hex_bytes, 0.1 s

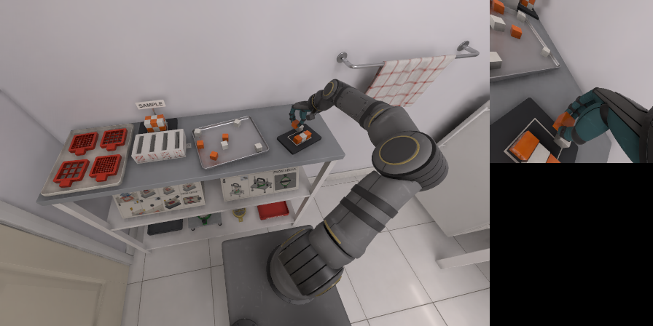R 206 528 591, 0 100 0, -55 0 84, 19, tips 12 23 104, 18 54 105, 4 55 106. Base. Camera 596, 0 81 59, 100 0 0

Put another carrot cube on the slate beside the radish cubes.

7FC804828800800800F0E800800800800800800800800800800800800
